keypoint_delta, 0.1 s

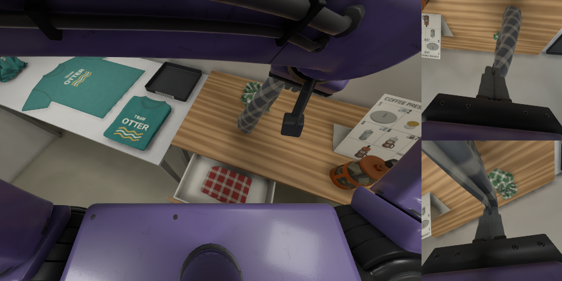R 266 224 478, 9 97 21, -78 -6 63, 3. L 174 204 242, 34 77 55, -85 0 52, 5. Base. Head 0 62. Camera 1522, 0 89 46, 100 0 0

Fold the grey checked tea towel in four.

R504500496499498510506499504 L499496488505500498497500503 B469500498
